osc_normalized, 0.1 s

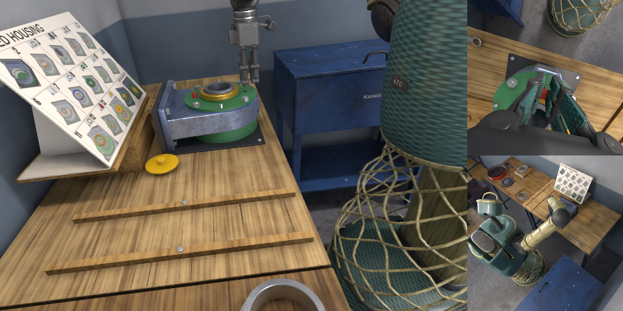R 537 -182 1004, 0 -1 -100, 9 100 -1, 12. Base. Camera 686 601 1266, -8 -83 -55, -98 16 -9

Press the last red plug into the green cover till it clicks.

[0.000, 0.000, 0.000, 0.000, 0.000, 0.000, 1.00, 0.000, 0.000, 0.000]
